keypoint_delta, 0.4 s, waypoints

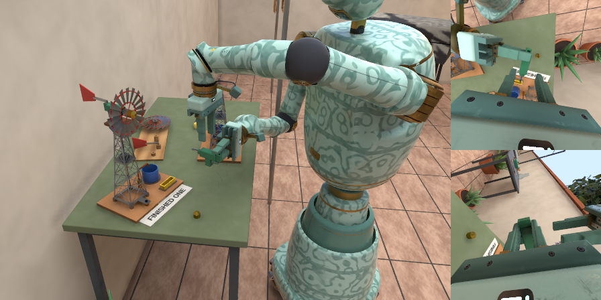R -24 535 864, -47 2 -88, 1 -100 -3, 23. L -51 464 871, 2 100 0, -47 1 -88, 40. Base. Camera 729, 0 51 86, 100 0 0

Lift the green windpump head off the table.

R500500500500477500500522501 L500565504497501502498500502 B500500500
